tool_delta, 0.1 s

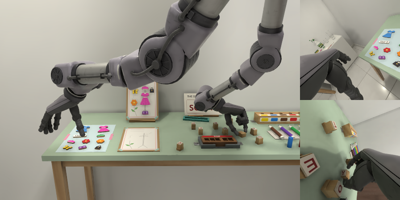R 393 453 975, 30 81 -50, 94 -16 30, 19, tips 15 23 124, 23 70 126, 5 44 74, -11 40 66, -27 38 59. L -277 327 729, 0 100 0, 93 0 -37, 96, tips 15 12 123, 26 -105 124, 5 -106 125, -16 -106 122, -40 -102 103. Base. Camera 477, -1 30 95, 100 2 0

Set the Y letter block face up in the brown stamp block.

R503499505500500500499t500500500i500500500m500500500r500501499l500500500 L500500500 B500500500
